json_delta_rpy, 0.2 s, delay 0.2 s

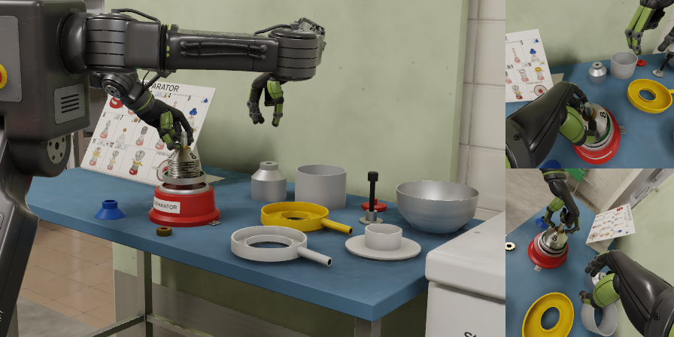R 497 -380 238, -1 0 -100, 50 87 0, 38, tips 15 20 124, 24 74 125, 6 73 125, -10 40 66, -21 39 59. L 450 -195 165, -7 -47 -88, -99 14 1, 19, tips 17 -22 107, 17 -69 108, 7 -44 63, -10 -42 56, -22 -42 51. Base. Camera -1216 -840 524, 94 27 -22, 28 -96 1

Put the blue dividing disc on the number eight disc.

{"left": {"position": {"x": 0.2, "y": 1.9, "z": 29.2}, "rotation": {"roll": 0.1, "pitch": 0.1, "yaw": -0.5}, "grip": 0.28, "thumb": {"thumb_x": -0.2, "thumb_y": 1.3, "thumb_z": -0.7}, "index": {"index_x": -0.3, "index_y": -0.9, "index_z": -0.9}, "middle": {"middle_x": 0.0, "middle_y": 0.5, "middle_z": 3.2}, "ring": {"ring_x": 0.0, "ring_y": 2.1, "ring_z": 4.7}, "little": {"little_x": 1.0, "little_y": 0.7, "little_z": 2.9}}}
